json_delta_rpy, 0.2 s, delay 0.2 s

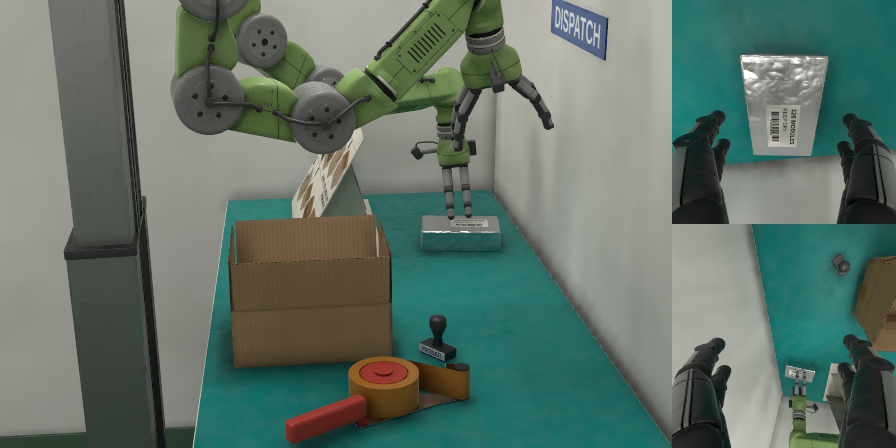R 539 -100 377, 25 24 -94, -97 12 -22, 126, tips 18 -74 146, 18 74 146, -18 74 147, -18 -74 146. L 590 381 96, 12 -3 -99, 22 98 0, 126, tips 18 74 147, 18 -74 146, -18 -73 147, -18 74 147. Base. Camera 87 -1653 765, 11 94 -32, 99 -12 -2

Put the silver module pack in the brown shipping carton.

{"right": {"position": {"x": -0.3, "y": 0.1, "z": 0.2}}, "left": {"position": {"x": 1.4, "y": -0.2, "z": -26.2}, "rotation": {"roll": 0.1, "pitch": 0.3, "yaw": 0.0}, "grip": 0.98, "thumb": {"thumb_x": 0.0, "thumb_y": -5.2, "thumb_z": 0.3}, "index": {"index_x": 0.0, "index_y": 6.0, "index_z": 0.0}, "middle": {"middle_x": 0.0, "middle_y": 6.2, "middle_z": 0.1}, "ring": {"ring_x": 0.0, "ring_y": -5.6, "ring_z": -0.3}}}
